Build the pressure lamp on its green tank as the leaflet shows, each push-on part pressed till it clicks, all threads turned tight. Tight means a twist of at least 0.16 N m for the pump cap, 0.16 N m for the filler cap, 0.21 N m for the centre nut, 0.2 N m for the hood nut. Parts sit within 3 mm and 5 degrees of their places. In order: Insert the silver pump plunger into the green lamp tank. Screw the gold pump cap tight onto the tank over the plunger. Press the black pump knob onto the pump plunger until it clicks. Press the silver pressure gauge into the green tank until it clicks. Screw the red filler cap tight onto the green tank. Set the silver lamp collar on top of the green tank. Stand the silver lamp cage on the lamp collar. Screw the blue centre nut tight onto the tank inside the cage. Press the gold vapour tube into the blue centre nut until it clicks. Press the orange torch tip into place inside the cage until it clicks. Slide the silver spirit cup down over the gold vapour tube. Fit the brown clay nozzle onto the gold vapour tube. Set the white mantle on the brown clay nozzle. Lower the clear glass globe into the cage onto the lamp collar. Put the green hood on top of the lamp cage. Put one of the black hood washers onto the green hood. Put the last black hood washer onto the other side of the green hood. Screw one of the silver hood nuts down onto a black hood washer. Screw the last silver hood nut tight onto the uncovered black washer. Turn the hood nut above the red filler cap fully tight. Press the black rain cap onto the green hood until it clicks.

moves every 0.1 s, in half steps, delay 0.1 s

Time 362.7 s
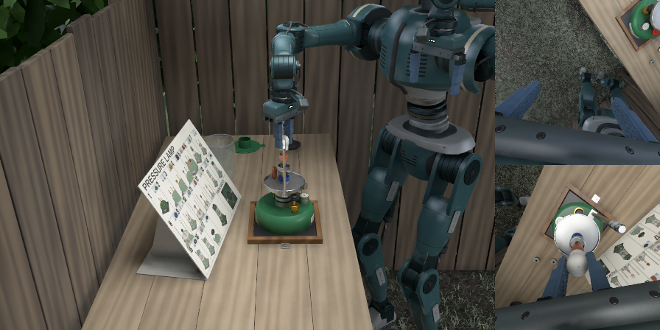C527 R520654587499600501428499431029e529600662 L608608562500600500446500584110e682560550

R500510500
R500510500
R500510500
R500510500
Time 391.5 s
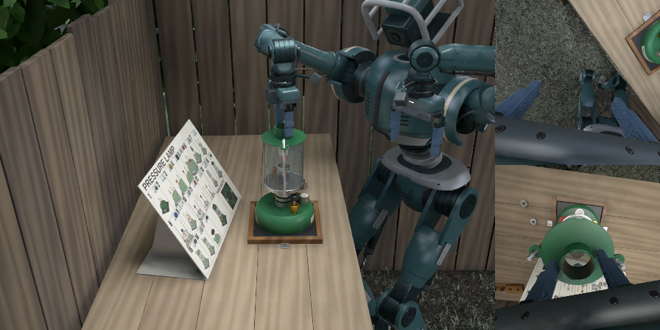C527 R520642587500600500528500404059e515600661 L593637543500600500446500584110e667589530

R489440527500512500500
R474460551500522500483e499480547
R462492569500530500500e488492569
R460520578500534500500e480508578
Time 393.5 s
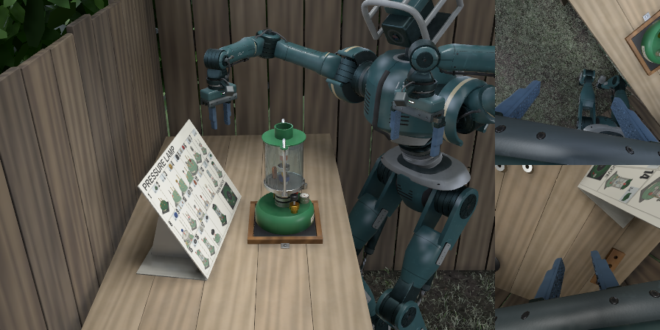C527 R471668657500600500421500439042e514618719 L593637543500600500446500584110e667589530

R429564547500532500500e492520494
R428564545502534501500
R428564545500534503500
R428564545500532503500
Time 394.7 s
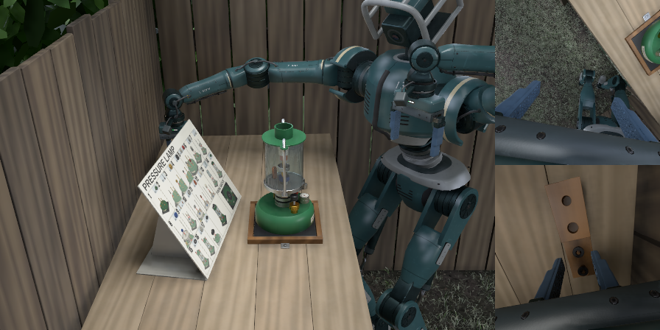C527 R432708681500600500400500497042e504637699 L593637543500600500446500584110e667589530

hold
hold
hold
hold
R501512498
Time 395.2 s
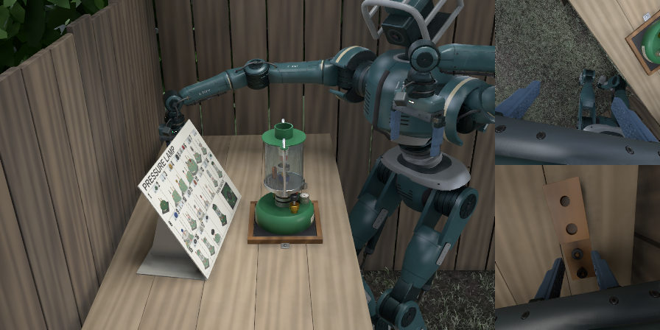C527 R432708681500600500400500497042e504638698 L593637543500600500446500584110e667589530

R501524498501500498487
R500526497
R500520497
hold
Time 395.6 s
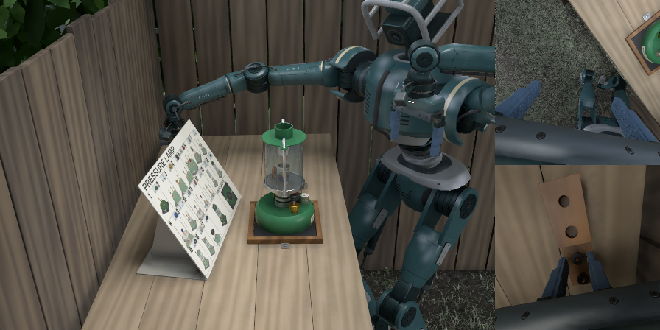C527 R432713680500600501400500497029e504641696 L593637543500600500446500584110e667589530

hold
hold
R500500500500500500480
hold
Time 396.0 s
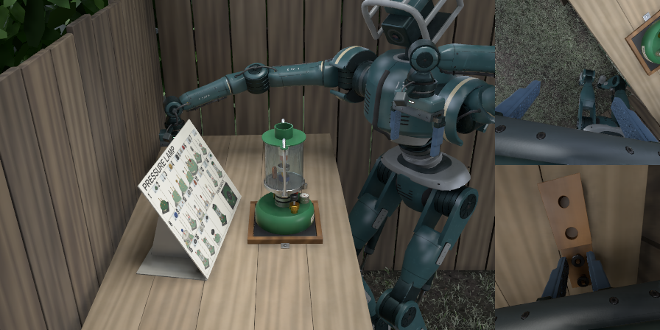C527 R432713681500600501400500497028e504641696 L593637543500600500446500584110e667589530

hold
hold
hold
hold
R507472498
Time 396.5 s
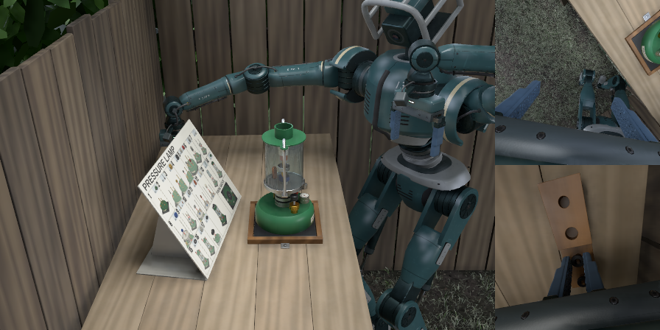C527 R432713681500600501400500497019e504641696 L593637543500600500446500584110e667589530

R519442492
R542430482
R562434472
R571436466e527452563
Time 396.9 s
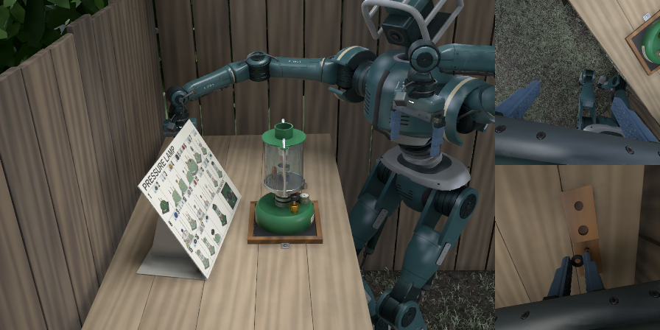C527 R439702678500600501400500497019e506633705 L593637543500600500446500584110e667589530

R575434464
R578434464
R576432463
R575432464
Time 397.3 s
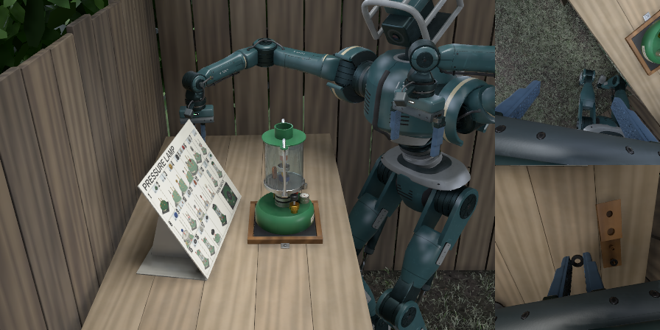C527 R457685670499600501400499497019e513624720 L593637543500600500446500584110e667589530

R575432464
R573434460
R573434457
R574436453e505472496
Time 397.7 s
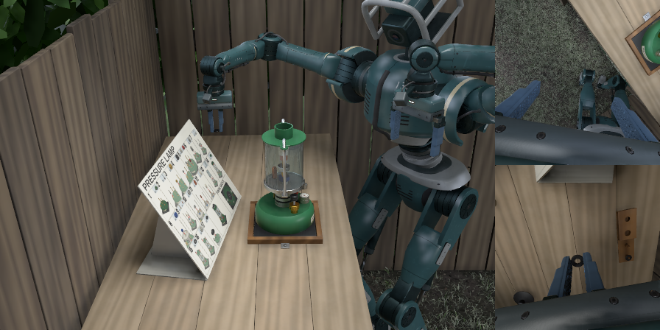C527 R471673663499600501400499497019e515621723 L593637543500600500446500584110e667589530

R572440449e501468488
R569442442e496470479
R567444438e493466470
R564448433e492462461
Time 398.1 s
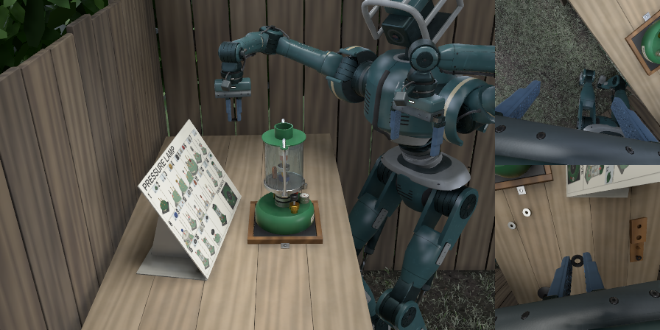C527 R486660652499600501400499497019e516615721 L593637543500600500446500584110e667589530

R562452429e491460453
R560456425e490460444
R556458420e493456437
R553462417
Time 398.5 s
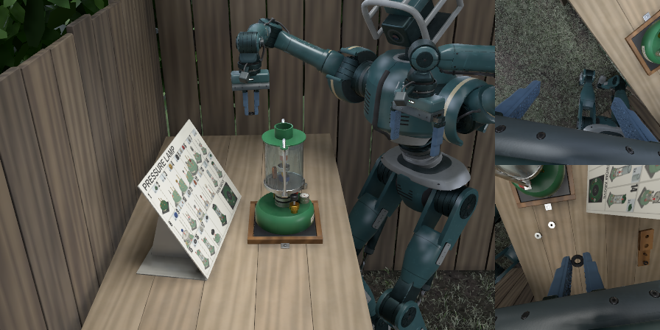C527 R500649636499600501400499497019e514607711 L593637543500600500446500584110e667589530

R552462416
R552464416
R553464414
R550466418
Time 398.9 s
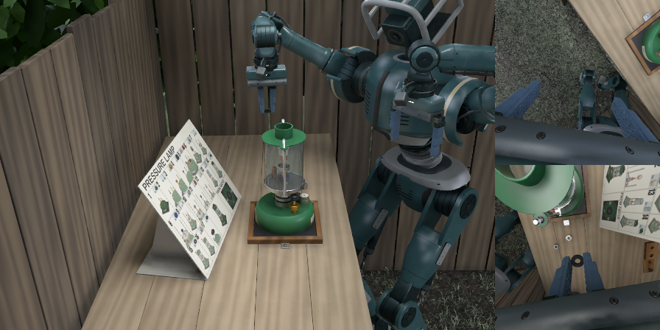C527 R511641618499600501400499497019e514598695 L593637543500600500446500584110e667589530

R545470424e517468428
R533492447
R518516473
R504520491
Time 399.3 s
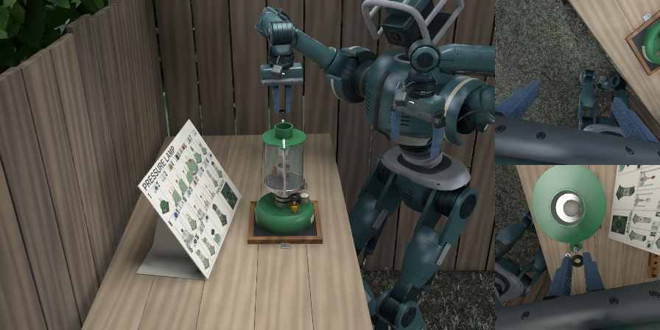C527 R520638604499600501400499497019e516592680 L594637542500600500446500584110e667589530

hold
R501502498
hold
hold
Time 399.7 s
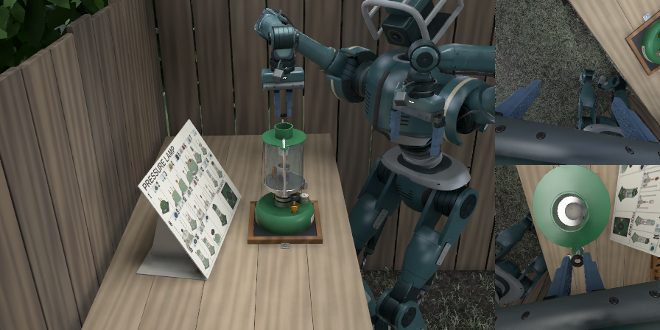C527 R521640604500600501400500497019e516593678 L593637543500600500446500584110e667589530

R499502502
R499506502
R500510500
R500510500
R500510500
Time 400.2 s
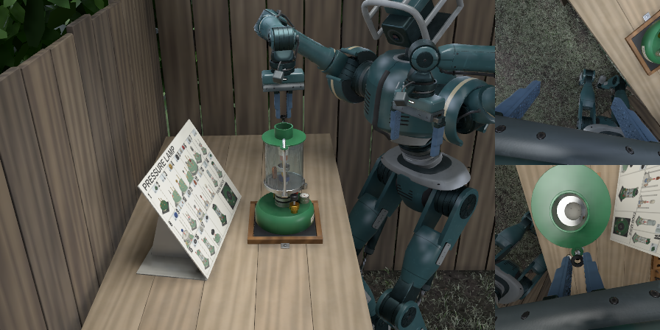C527 R521641604500600500400500497019e516593679 L593637543500600500446500584110e667589530

R500510500
R500512500
R499510502
R499510502
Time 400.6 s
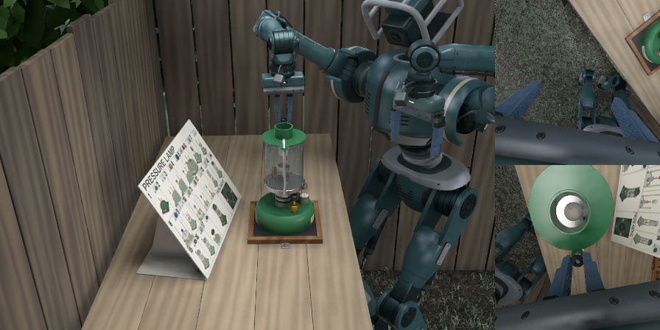C527 R521643604500600501400500497019e515594679 L593637543500600500446500584110e667589530

R500510500
R501510498
R500510500
R500512500
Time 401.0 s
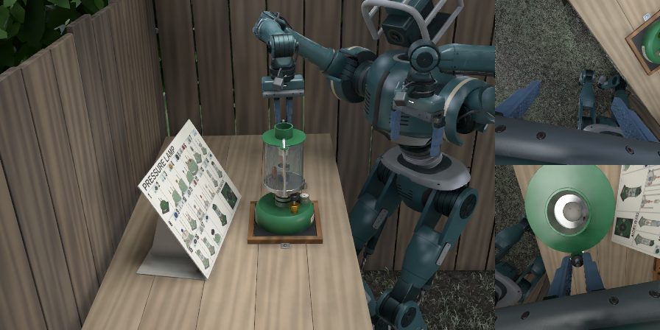C527 R521645604500600500400500497019e515595679 L593637543500600500446500584110e667589530

R500512500
hold
hold
R500500500500500500510
